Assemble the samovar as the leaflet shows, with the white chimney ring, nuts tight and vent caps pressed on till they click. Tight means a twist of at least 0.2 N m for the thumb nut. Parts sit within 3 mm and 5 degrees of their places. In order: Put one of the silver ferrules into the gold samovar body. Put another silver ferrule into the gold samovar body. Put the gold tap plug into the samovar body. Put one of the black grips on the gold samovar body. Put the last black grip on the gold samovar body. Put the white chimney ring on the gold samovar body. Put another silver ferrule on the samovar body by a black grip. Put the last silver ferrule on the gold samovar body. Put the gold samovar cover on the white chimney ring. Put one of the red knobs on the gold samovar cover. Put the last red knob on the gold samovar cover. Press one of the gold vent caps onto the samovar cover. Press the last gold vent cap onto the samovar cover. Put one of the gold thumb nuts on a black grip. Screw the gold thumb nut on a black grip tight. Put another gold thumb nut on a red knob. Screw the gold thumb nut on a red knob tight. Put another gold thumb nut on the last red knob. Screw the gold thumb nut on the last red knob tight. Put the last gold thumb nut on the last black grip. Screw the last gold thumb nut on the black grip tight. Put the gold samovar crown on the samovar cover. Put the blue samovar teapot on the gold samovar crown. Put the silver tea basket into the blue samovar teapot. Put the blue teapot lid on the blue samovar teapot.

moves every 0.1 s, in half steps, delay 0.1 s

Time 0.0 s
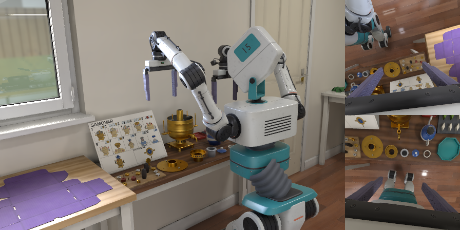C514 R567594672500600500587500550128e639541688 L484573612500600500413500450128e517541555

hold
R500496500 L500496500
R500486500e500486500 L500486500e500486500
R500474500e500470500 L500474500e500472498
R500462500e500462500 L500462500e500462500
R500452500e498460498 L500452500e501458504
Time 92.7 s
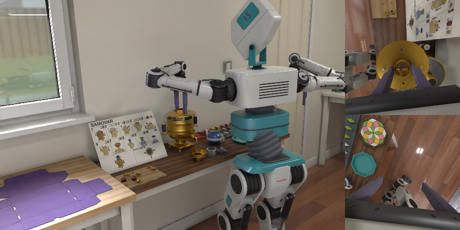C514 R675611717500600500580500439128e736577689 L508613715500600499433501574056e478552650

L491476602e541482581
L489494599
L489510589
L492524556
L495532521
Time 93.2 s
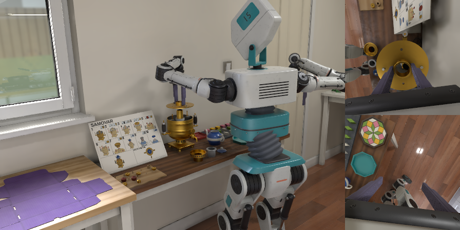C514 R675611717500600500580500439128e736577690 L507611741501600499433501574056e488552669

L496522503
hold
hold
hold
L500506498
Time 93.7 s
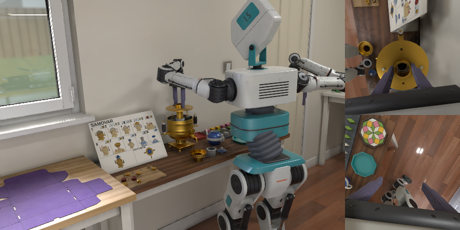C514 R675611717500600500580500439128e736577690 L506615742500600500433500574055e488553669

L500514498
L500516500
L502516500
L502514500
L500514500
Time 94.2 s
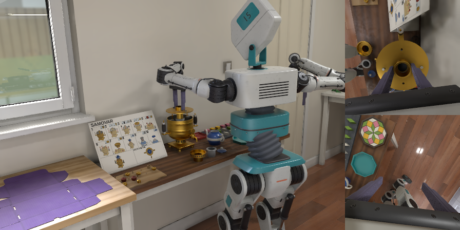C514 R675611717500600500580500439128e736577689 L506619742500600500433500574055e487555669

L500516500
L500520498
L500524498e498504498
L500526500e500502502
L500526502
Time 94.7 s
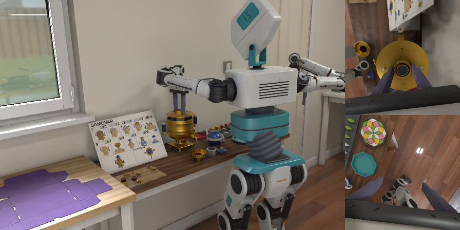C514 R675611717500600500580500439128e736577689 L506625742500600500433500574055e487557669

L500526500
L500520498
L500510498
L500502500
hold
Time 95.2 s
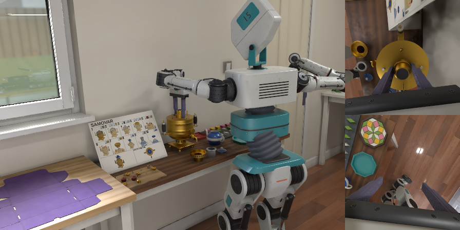C514 R675611717500600500580500439128e736577689 L506630742500600500433500574056e487559669

hold
L500502500500500500510
hold
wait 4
L497486492500498500500
L489460479500496500500
